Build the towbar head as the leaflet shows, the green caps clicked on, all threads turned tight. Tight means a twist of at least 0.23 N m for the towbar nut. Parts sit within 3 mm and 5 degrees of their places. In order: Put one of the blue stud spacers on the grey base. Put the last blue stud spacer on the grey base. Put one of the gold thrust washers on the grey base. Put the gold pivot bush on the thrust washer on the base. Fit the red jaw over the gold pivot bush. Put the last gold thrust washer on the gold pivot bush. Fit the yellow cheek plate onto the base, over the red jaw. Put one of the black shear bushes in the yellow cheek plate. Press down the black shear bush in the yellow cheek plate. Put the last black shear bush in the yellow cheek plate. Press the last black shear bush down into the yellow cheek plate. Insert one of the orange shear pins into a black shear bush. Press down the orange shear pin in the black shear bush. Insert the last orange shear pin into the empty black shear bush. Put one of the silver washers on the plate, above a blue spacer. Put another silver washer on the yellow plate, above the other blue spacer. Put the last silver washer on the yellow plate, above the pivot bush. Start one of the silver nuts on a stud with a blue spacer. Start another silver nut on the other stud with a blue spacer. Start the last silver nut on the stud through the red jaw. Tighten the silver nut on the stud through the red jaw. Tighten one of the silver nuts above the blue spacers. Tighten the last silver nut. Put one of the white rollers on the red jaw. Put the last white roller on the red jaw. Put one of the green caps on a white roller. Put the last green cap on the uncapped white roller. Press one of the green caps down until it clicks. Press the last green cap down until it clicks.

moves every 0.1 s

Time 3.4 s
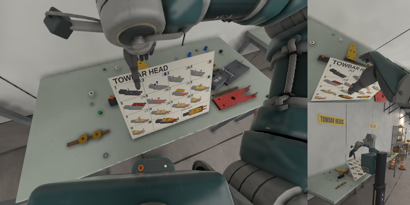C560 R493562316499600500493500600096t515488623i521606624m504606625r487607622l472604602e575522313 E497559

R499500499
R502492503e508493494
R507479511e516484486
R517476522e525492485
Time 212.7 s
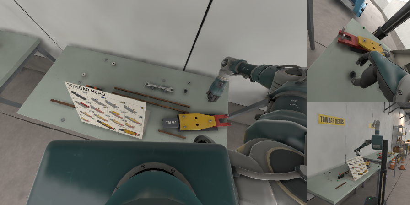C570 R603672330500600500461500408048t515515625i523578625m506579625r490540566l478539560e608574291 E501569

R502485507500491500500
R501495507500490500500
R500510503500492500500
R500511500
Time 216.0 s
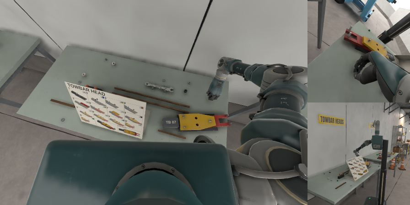C570 R604675332500600500473500404013t516533624i525562625m505562625r490540559l479539554e604577295 E501569

Rr500501498l500501498
R499498499
R499496499
R498491499r499501499l500501499e501492502
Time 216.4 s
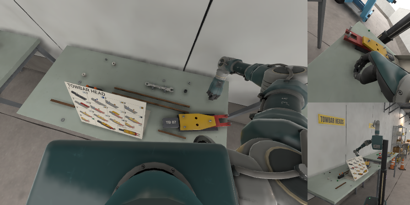C570 R604674332500600500473500404013t516533624i525562625m505562625r490541557l479540552e604576294 E501569

R497479498e508484498
R495468494500501500500
R485470480500503500500r500501499l500501499
R472480465500504500500
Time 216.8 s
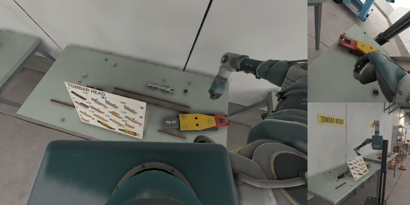C570 R600664327500600500470500404013t516533624i525562625m505562625r490542556l478541551e611568290 E501569

R465488456500504500500
R463492455500505500500
R463494455500505500500
R463495456500505500500
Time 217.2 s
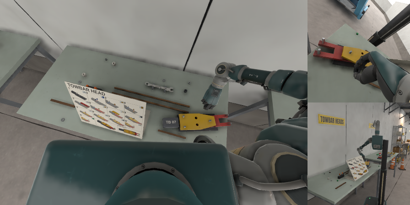C569 R585660309500600501464501407013t516533624i525562625m505562625r490542556l478542551e620563279 E501569

R464497456500505500500
R466499458499505501500e506498488
R474507468499504501500i496485495m501489496r500501500
R484514481
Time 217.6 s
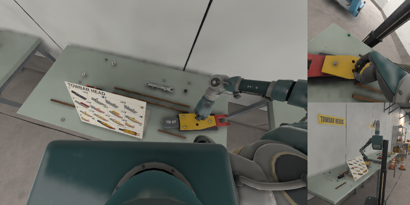C569 R573662295500600500458500409013t516533624i524562626m506562625r490542556l478542551e622562274 E501569

R492512491500501500500
hold
R499500499t501517494i497488496m500492497r500501499
hold
hold
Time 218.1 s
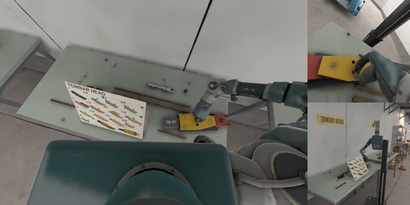C569 R572664293500600500458500409014t515533624i524562626m506562625r490543555l478542550e622564274 E501569

R499502500497500500500i498489496
R499504501495500500500
R498504501496500500500
R499503500
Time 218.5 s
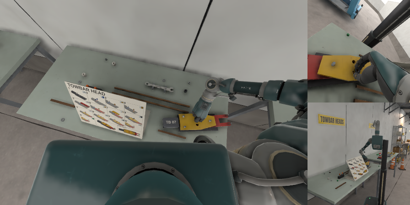C569 R572666293500600495458495410014t515533624i524562626m506562625r490543555l478542550e620565277 E501569

R499502498
R499501498
R499502499
R499503500
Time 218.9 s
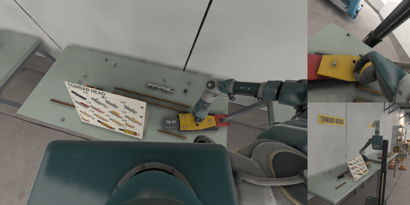C569 R572667293500600495458495409014t515533624i524562626m506562625r490543555l478542550e620566277 E501569

R499503500
R499503499
Rt501520493i497487495m500491496
Rt502522492i497486495m499489495
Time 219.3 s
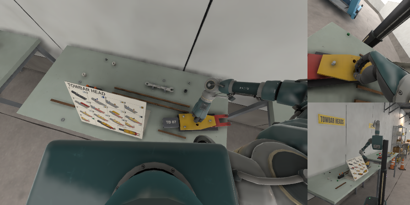C569 R572667293500600495458495409014t515533624i524562625m506562625r490543555l478542550e620566278 E501569

Rt502525491i497485495m499488495
hold
R499502499500499500500
R499502499501495502500t502524491i497485494
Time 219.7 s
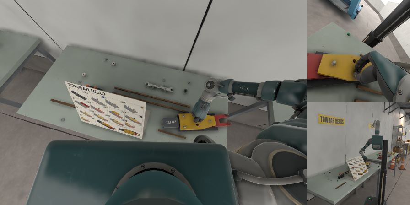C569 R571668294500600495459495409013t516533624i524562626m505561625r490543555l478542550e620566278 E501569

R500503499501491503500
R500503499501493502500
hold
R499502499500499500500
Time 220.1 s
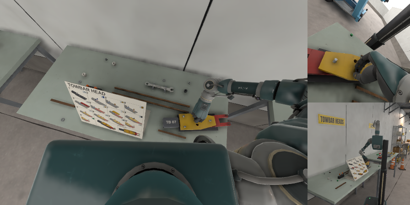C569 R572668294497600496466495406013t517533624i524562625m505561625r490543555l478542550e619567279 E501569

hold
Rt500524491m501490496
R499502499501499500500
R499502499501495500500
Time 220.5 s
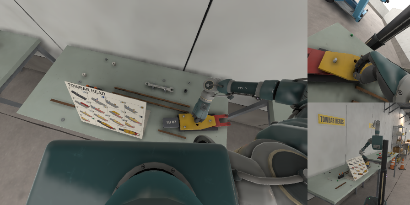C569 R572668294497600496468495405013t517533624i524562625m506561625r490543555l478542550e619567279 E501569

R500502499500491500500
R500502499500492500500
Rt498524490
hold
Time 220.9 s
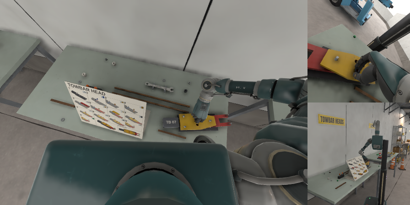C569 R572668293497600495476495403013t517533624i524562625m506561625r490543555l478542550e618567280 E501569

hold
R499502499500495499500
R499501500500490499500
R499501500500492500500
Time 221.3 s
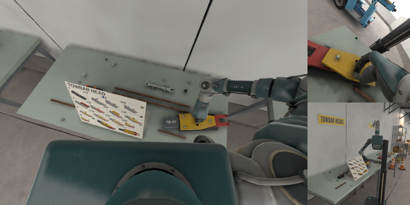C569 R572668294498600495484495401013t517533624i524562625m506561625r490543555l478542550e617567282 E501569

hold
hold
R500503499
R500504499t497524491
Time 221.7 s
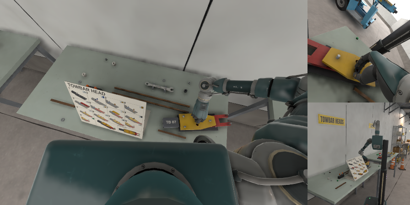C569 R572668294498600495485495401013t517533624i524562625m506561624r490543555l478542550e617567282 E501569

R499504499
R499505499
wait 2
Rt499519493i498489496m500493497
Rt500506498i499496499m500498499
Rt500499500i500501500m500501500
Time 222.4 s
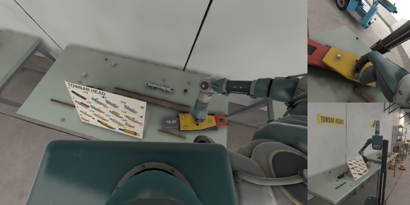C569 R572669294498600495485495401015t515532624i524563625m506562624r490543555l478542550e617568283 E501569

Rt500498500i500501500m500501500
Rt500498500i500501500m500501500
Rt500497501i499501500m500502500
Rt500492501i499505500m500505500r500499501l500499501
Rt500488501i499508500m500509500r500499502l501497503
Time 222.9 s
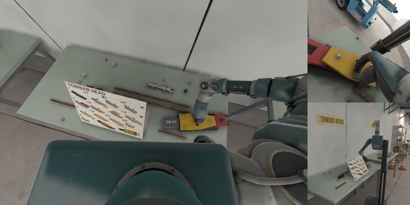C569 R572669294498600495485495401020t515532623i523568626m506566625r490543556l478541551e617568283 E501569

Rt500486501r500498506l500499504
R500503499t500486501i500502500m500503501r500499504l501499503
Rt500486502r500498507l501500506
Rr500499505
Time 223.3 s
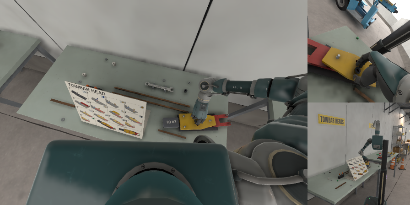C569 R572669294498600495485495401031t515525623i523572626m506571626r490541563l479539557e617568283 E501569

Rt500488502m500499500r500499505
Rt500489501l500500502
hold
hold
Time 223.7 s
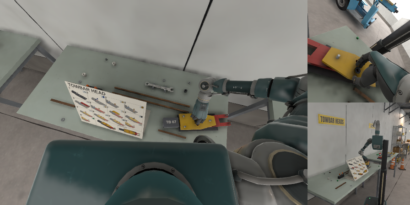C569 R572669294498600496485496401037t515518624i523571626m506571626r490540566l479539560e617568283 E501569

Rt499492501
Rt500501501
Rt500510499i500496499m500496499r500500499l500500499
R499499499t501513498i500495499r500500497l500500498
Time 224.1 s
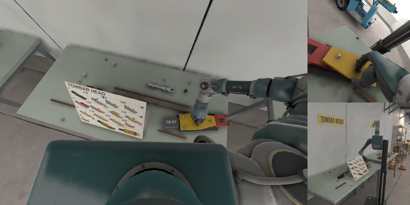C569 R572669294498600495485495401037t515517625i523570625m506569625r490540566l479539559e617568283 E501569

R499488501t501511498m500496499l500500497
R499477503t501508499i500498500m500499500
R498475510t500499501i500504501m500504501r500500502l500500502
R497482515l500500502
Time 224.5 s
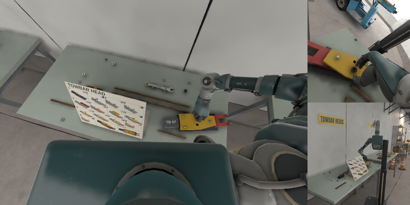C569 R571661297498600495485495401029t516525624i523569625m506569625r490540565l478539558e618565281 E501569

R497490512
Rl501500501
hold
hold
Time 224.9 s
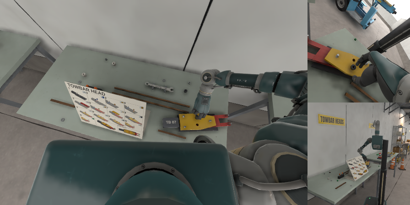C569 R571660299498600495485495401033t515523625i523571626m506571625r490540566l479539560e618564282 E501569

hold
hold
R499501500
hold
hold
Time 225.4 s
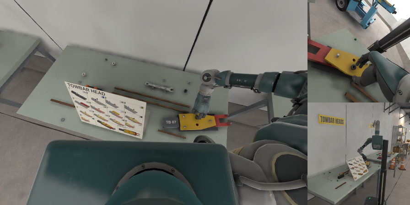C569 R571660299498600495485495401033t515523625i523571626m506571625r490540566l479539560e617564282 E501569

hold
Rt504502500i501504500m500501500
Rt527514498i502523499m500512503r500499505l500500501
Rt547534486i503545492m500535503r498509535l499500514
Rt547553469i502562476m499563490r493551554l492520539
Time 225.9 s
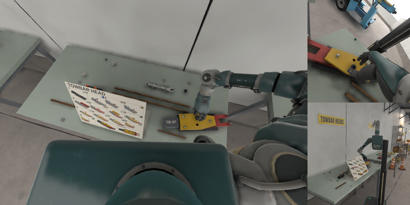C569 R571660299498600495485495401041t552543619i526604623m506594630r490540588l479538568e617564282 E501569

Rt522561457i501548474m498562480r492596531l483562538
Rt496551461m498545475r494595497l478580511
Rt490529476r498558477l486563488
Rt494510491i500501499m500506494l495527484
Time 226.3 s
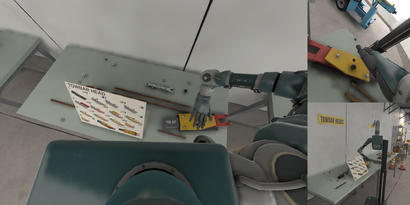C569 R571660299498600495485495401030t562601575i526641599m504650605r482642601l458618590e617564282 E501569

Rt497497506i501493507m500476516r501495504l501505495
Rt492488515i502483515m500420517r503446522l503479513
Rt482482518i503479516m501394478r507402498l513435509
Rt476483512i502478514m501420442r507408456l518420476
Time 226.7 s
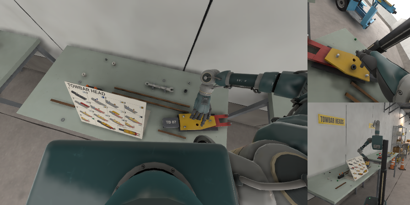C569 R571660299498600495485495401000t548588592i529623615m505553607r482564614l467575604e617564282 E501569

Rt481488506i500485508r509449441l514443454
Rt489493502i500490505r503489462l508480458
Rt495497501m500501493r499500486l503500482
Rt499498500i500498501m500500498r499501494l501501495
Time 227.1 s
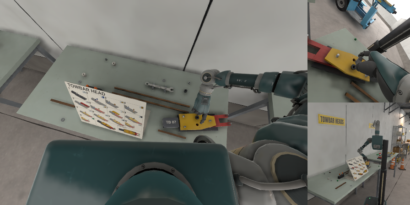C569 R571660299498600495485495401000t532579595i529610621m505541565r491537561l478537556e617564282 E501569

R499500506501500499500t500499500
R498500518502500499500l500500499e494498510
R497504525503500499500e490500515
R496510522503500499500
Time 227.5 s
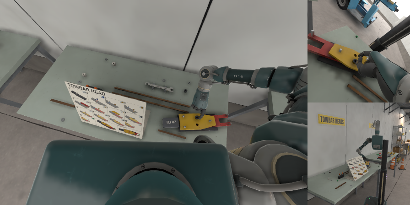C569 R571661307499600498485498401000t533578595i529610622m505540564r490538559l478537555e615564286 E501569

R497511512503499499500
R499506504
R500501500501500500500
hold
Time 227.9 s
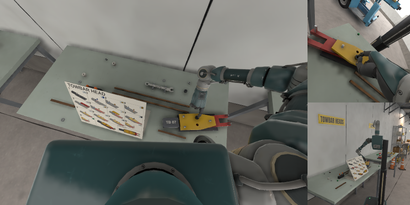C569 R570664309500600500486500401000t533578595i529610622m505540564r490538559l478537555e613566289 E501569

hold
R498500499
hold
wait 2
R498503499
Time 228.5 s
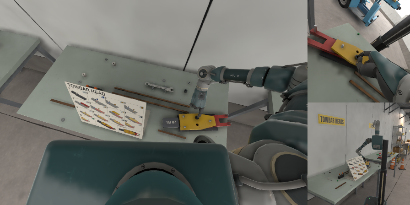C569 R570664309500600500486500401000t533578595i529610622m505540564r490538559l478537555e613566289 E501569

R498507500
R498507500
R499505499
R499507499
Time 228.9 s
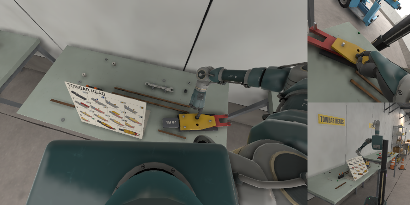C570 R570667309500600500485500401000t533578595i529610622m505540564r490538559l478537555e612567289 E501569

R499509499
R499510501
R499511502
R499512502
